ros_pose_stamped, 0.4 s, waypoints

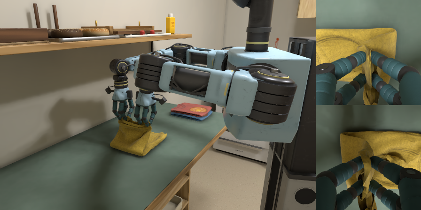R 533 -200 934, -5 2 -100, -38 -93 0, 1, tips 19 -9 132, 19 8 131, -19 6 129, -19 -11 129. L 430 -158 934, 8 -3 -100, 38 93 0, 1, tips 18 7 132, 19 -10 131, -19 -9 133, -19 8 133. Base. Camera 217 743 1315, 16 -93 -32, -99 -17 -1
right_pose: {position: {x: 0.5335, y: -0.1998, z: 0.9341}, orientation: {x: -0.981, y: 0.192, z: 0.027, w: 0.006}}
right_gripper: {position: 0.0011}
right_thumb: {thumb_x: 0.0187, thumb_y: -0.0092, thumb_z: 0.1317}
right_index: {index_x: 0.0186, index_y: 0.0081, index_z: 0.1313}
right_middle: {middle_x: -0.0186, middle_y: 0.0056, middle_z: 0.1289}
right_ring: {ring_x: -0.0186, ring_y: -0.0108, ring_z: 0.1292}
left_pose: {position: {x: 0.4297, y: -0.1579, z: 0.9338}, orientation: {x: 0.193, y: 0.980, z: -0.009, w: 0.044}}
left_gripper: {position: 0.0006}
left_thumb: {thumb_x: 0.0183, thumb_y: 0.0072, thumb_z: 0.1317}
left_index: {index_x: 0.0186, index_y: -0.0096, index_z: 0.1308}
left_middle: {middle_x: -0.0186, middle_y: -0.0087, middle_z: 0.1327}
left_ring: {ring_x: -0.0186, ring_y: 0.0078, ring_z: 0.1326}
base: {forward: 0.0000, left: 0.0000, turn_left: 0.000}

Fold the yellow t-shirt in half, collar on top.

right_pose: {position: {x: 0.5459, y: -0.1672, z: 0.9343}, orientation: {x: -0.981, y: 0.192, z: 0.025, w: 0.008}}
right_gripper: {position: 0.0000}
right_thumb: {thumb_x: 0.0188, thumb_y: 0.0200, thumb_z: 0.1123}
right_index: {index_x: 0.0186, index_y: -0.0303, index_z: 0.1008}
right_middle: {middle_x: -0.0186, middle_y: -0.0272, middle_z: 0.1036}
right_ring: {ring_x: -0.0186, ring_y: 0.0229, ring_z: 0.1059}
left_pose: {position: {x: 0.4422, y: -0.1254, z: 0.9338}, orientation: {x: 0.193, y: 0.980, z: -0.008, w: 0.043}}
left_gripper: {position: 0.0000}
left_thumb: {thumb_x: 0.0191, thumb_y: -0.0221, thumb_z: 0.1129}
left_index: {index_x: 0.0186, index_y: 0.0288, index_z: 0.1022}
left_middle: {middle_x: -0.0186, middle_y: 0.0321, middle_z: 0.0998}
left_ring: {ring_x: -0.0186, ring_y: -0.0346, ring_z: 0.0988}
base: {forward: -0.0104, left: -0.0254, turn_left: -0.001}
